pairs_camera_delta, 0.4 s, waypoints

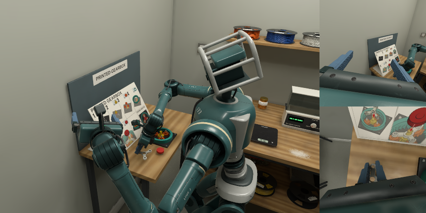R -115 227 1230, -44 77 46, 11 -46 88, 18. L -204 35 738, -39 -38 84, 89 7 45, 110. Base. Camera 1653, 3 -88 -47

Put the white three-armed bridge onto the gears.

R: position x=+33 y=-59 z=+56 rotation rx=+0.1 ry=+1.1 rz=+0.3 grip=-17 | L: position x=+0 y=+0 z=+0 | base forward=+0 left=+0 turn_left=+0.0
